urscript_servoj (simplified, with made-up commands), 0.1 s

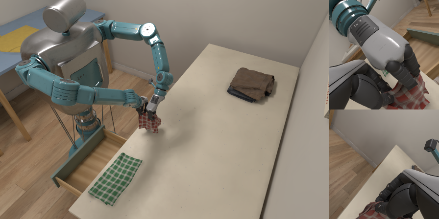R joints 109 13 -126 87 -41 27 130, 472 29 927, 0 2 -100, 1 100 2, 0, tips 14 36 124, 21 49 125, 5 49 126. L joints 105 16 -124 71 -32 40 115, 540 26 926, 0 -2 -100, -4 100 -2, 0, tips 15 -34 125, 22 -48 125, 8 -50 125. Torso joints 310. Base. Camera 1034 -691 1852, -36 61 -71, 86 51 0
right: servoj([1.9105, 0.2351, -2.1908, 1.5195, -0.7084, 0.4775, 2.2682])
right: rq_move(255)
right: set_thumb([0.014, 0.036, 0.124])
right: set_index([0.021, 0.049, 0.125])
right: set_middle([0.005, 0.049, 0.126])
left: servoj([1.8351, 0.2841, -2.1634, 1.2315, -0.5526, 0.6918, 2.0009])
left: rq_move(254)
left: set_thumb([0.015, -0.034, 0.125])
left: set_index([0.022, -0.048, 0.125])
left: set_middle([0.008, -0.050, 0.125])
set_torso([0.310])
set_base([0.000, 0.000, 0.0000])

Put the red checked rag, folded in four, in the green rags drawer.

right: servoj([1.9291, 0.2415, -2.1954, 1.5438, -0.7063, 0.4729, 2.2803])
right: set_thumb([0.019, 0.068, 0.109])
right: set_index([0.019, 0.030, 0.115])
right: set_middle([0.005, 0.036, 0.119])
left: servoj([1.8513, 0.2895, -2.1659, 1.2524, -0.5535, 0.6915, 2.0121])
left: rq_move(255)
left: set_thumb([0.018, -0.067, 0.110])
left: set_index([0.019, -0.027, 0.114])
left: set_middle([0.005, -0.040, 0.120])
